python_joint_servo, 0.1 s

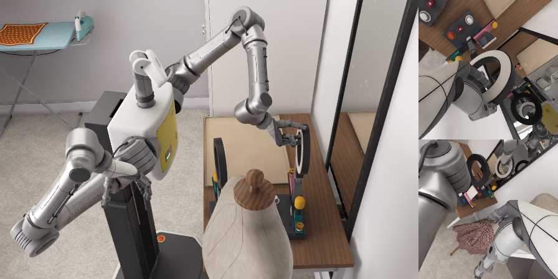R joints 125 147 -66 126 -46 113 158, 129 -428 570, -3 -22 -97, 76 63 -17, 104, tips 9 -10 133, 25 112 135, 7 113 135, -11 113 131. L joints 130 40 -107 111 -108 71 112, 621 53 492, 99 17 -1, 1 0 100, 25, tips 15 -31 134, 25 -72 135, 7 -72 135, -11 -46 60. Torso joints 795. Base. Camera 588 -1190 1515, -19 73 -65, 98 22 -4
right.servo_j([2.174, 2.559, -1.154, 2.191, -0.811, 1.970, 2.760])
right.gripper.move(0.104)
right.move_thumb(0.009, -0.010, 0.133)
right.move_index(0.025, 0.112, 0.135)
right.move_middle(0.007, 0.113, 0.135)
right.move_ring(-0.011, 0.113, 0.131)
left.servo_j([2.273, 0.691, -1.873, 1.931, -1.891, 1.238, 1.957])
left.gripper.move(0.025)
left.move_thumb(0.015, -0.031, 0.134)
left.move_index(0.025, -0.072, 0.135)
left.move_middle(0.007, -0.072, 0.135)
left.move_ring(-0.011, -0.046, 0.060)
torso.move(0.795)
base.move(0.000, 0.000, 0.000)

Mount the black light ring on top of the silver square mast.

right.servo_j([2.174, 2.558, -1.154, 2.191, -0.811, 1.970, 2.760])
left.servo_j([2.265, 0.686, -1.875, 1.936, -1.902, 1.239, 1.970])
left.gripper.move(0.010)
left.move_thumb(0.015, -0.073, 0.115)
left.move_index(0.023, -0.049, 0.127)
left.move_middle(0.006, -0.050, 0.125)
